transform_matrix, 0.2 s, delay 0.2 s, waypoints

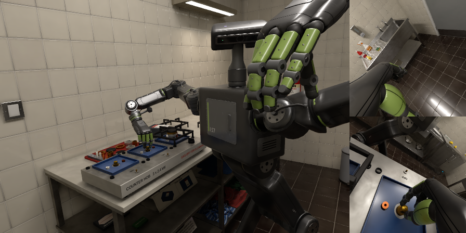R 222 -446 958, 0 2 -100, -17 99 2, 0, tips 5 39 124, 26 56 125, 7 45 70, -10 41 62, -22 40 56. L 324 427 1302, 0 0 -100, -100 0 0, 96, tips 15 12 123, 21 -106 124, 4 -106 125, -13 -107 122, -28 -104 102. Base. Camera 598 635 1350, -44 -87 -21, -88 46 -6
right matrix: -0.986 -0.169 -0.001 0.222 -0.169 0.985 0.019 -0.446 -0.002 0.019 -1.000 0.958; gripper: 0.000; thumb: 0.005 0.039 0.124; index: 0.026 0.056 0.125; middle: 0.007 0.045 0.070; ring: -0.010 0.041 0.062; little: -0.022 0.040 0.056
left matrix: 0.000 -1.000 0.000 0.324 -1.000 0.000 -0.001 0.427 0.001 0.000 -1.000 1.302; gripper: 0.096; thumb: 0.015 0.012 0.123; index: 0.021 -0.106 0.124; middle: 0.004 -0.106 0.125; ring: -0.013 -0.107 0.122; little: -0.028 -0.104 0.102
base: 0.000 0.000 0.000

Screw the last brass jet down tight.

right matrix: -0.986 -0.169 0.002 0.223 -0.169 0.985 0.017 -0.446 -0.005 0.017 -1.000 0.959; thumb: 0.014 0.042 0.123; index: 0.021 0.050 0.123; middle: 0.007 0.045 0.069; little: -0.021 0.041 0.056
left matrix: 0.000 -1.000 -0.001 0.324 -1.000 0.000 -0.001 0.427 0.001 0.001 -1.000 1.302
